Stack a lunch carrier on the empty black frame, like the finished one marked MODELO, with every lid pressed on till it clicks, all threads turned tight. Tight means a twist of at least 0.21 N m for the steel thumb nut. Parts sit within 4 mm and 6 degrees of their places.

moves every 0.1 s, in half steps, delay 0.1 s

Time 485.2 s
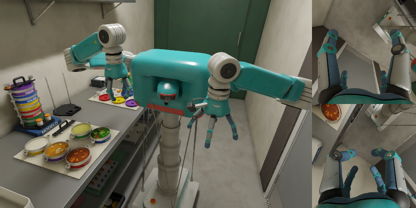C528 R462576392500600500592500461046t500470623i530500623m500530623r470500623e410553428 L545591358501600501408500538126t500573623i573500623m500427623r427500623e611562370

B555506504
B550506501
B544507498
B537507495
B530507491
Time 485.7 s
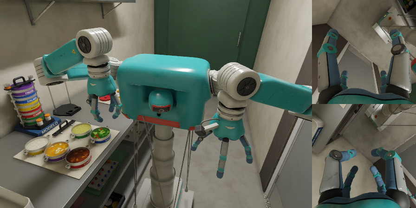C528 R459576361500600500595500469046t500470623i530500623m500530623r470500623e404553395 L545592335501600501405500530126t500573623i573500623m500427623r427500623e610562354

B523508488
B515508485
B507508484
hold
hold
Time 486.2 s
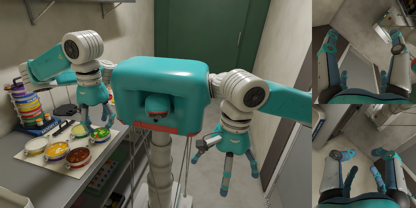C528 R456576353500600500595500468046t500470623i530500623m500530623r470500623e402552389 L541591327501600501405500531126t500573623i573500623m500427623r427500623e607562345

hold
hold
hold
hold
hold
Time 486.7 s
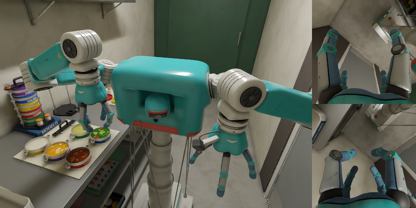C528 R456576353500600500595500468046t500470623i530500623m500530623r470500623e402553389 L541591327501600501405500531126t500573623i573500623m500427623r427500623e606562345

B499500500
B495500500
B487500500
B478500502
B470499507
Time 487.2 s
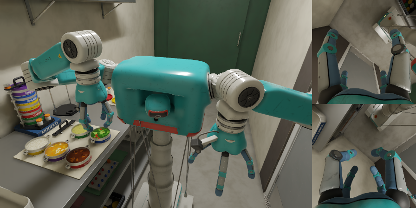C528 R456576357500600500594500467046t500470623i530500623m500530623r470500623e403553396 L541592329501600501405500532126t500573623i573500623m500427623r427500623e607562349

B462498508
B455498507
B449498505
B444498504
B439498503
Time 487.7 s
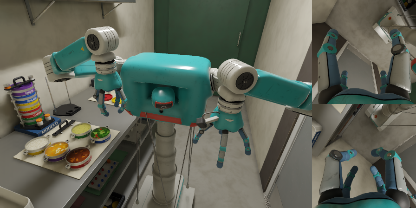C528 R465576383500600500595500468046t500470623i530500623m500530623r470500623e411553420 L551591356501600501405500532126t500573623i573500623m500427623r427500623e616562374

B435498502
B432498501
B430499499
B430499498
B430499497
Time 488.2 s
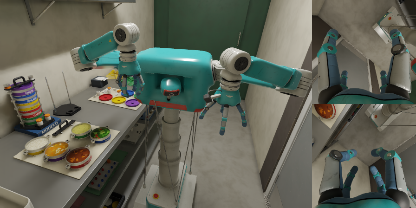C528 R478576418500600500595500468046t500470623i530500623m500530623r470500623e423553454 L563591392501600500405500531126t500573623i573500623m500427623r427500623e628562410

B431499497
B434499497
B439500497
B444500497
B449500497
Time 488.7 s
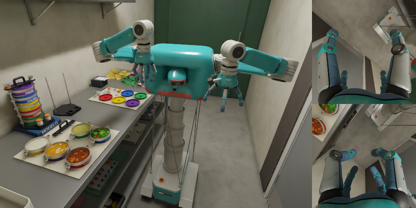C528 R488576449500600499595500468046t500470623i530500623m500530623r470500623e434553487 L573591422501600500405500531126t500573623i573500623m500427623r427500623e639562443

B455500497
B462500497
B469500497
B478500498
B487500498
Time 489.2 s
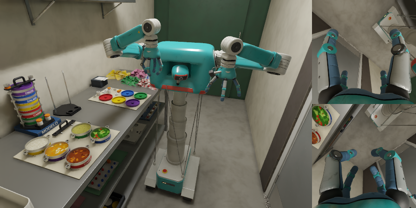C528 R494576470500600499595500468046t500470623i530500623m500530623r470500623e440553506 L580591443501600500405500531126t500573623i573500623m500427623r427500623e645562460

hold
hold
hold
hold
hold
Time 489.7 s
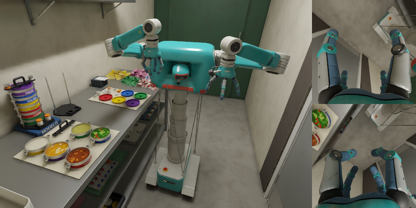C528 R494576471500600500595500467046t500470623i530500623m500530623r470500623e440553507 L579592443501600501405500532126t500573623i573500623m500427623r427500623e645562461

hold
hold
hold
hold
B500500500
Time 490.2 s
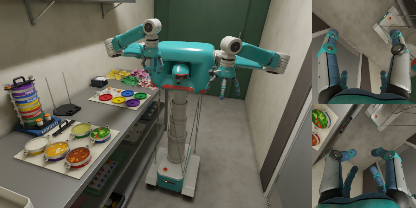C528 R494576471500600500595500467046t500470623i530500623m500530623r470500623e440553507 L579591443501600501405500532126t500573623i573500623m500427623r427500623e645562461

R499496496498500499500
R492492488495500495500e496512499
R484486473491500490500e490520501
R472482460485500485500e486524502
R459478449480500483500e482534503
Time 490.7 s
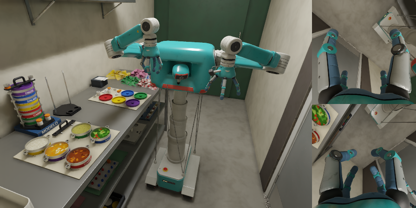C528 R492574466505600494594494468046t500470623i530500623m500530623r470500623e438556508 L579591443501600501405500532126t500573623i573500623m500427623r427500623e645562461

R441478440478504481500e480544504
R419480436476508480500e475548507
R396486436474510482500e470554513
R374496438475516484500e471558515 Le500500500
R356510448478520488500e472562518
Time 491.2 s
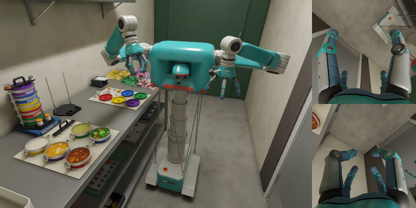C528 R470570449521594472589470466046t500470623i530500623m500530623r470500623e432569510 L579592443501600501405500532126t500573623i573500623m500427623r427500623e645562461

R341528462483522490500e471562523
R332546479488524493500e472564527
R330560496493526496500e475564530
R340572515498524499500e477558529
R354580529502522499500e479552529
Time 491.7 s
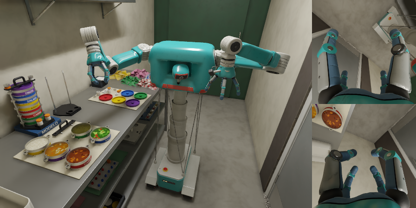C528 R426582442520588457577459452046t500470623i530500623m500530623r470500623e425586517 L579592443501600501405500532126t500573623i573500623m500427623r427500623e645562461

R374578538506520498500e483544528
R397572540506516500500e486538525
R421560537506512500500e490530522
R446542530506510500500e496522516
R471522521e498514509
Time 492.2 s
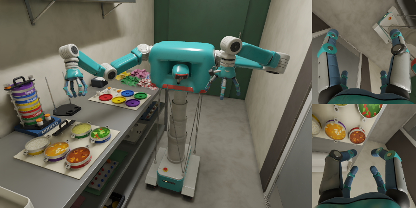C528 R396601451515590459569461439046t500470623i530500623m500530623r470500623e421595523 L579591443501600501405500532126t500573623i573500623m500427623r427500623e645562461

R490508509
hold
hold
hold
hold
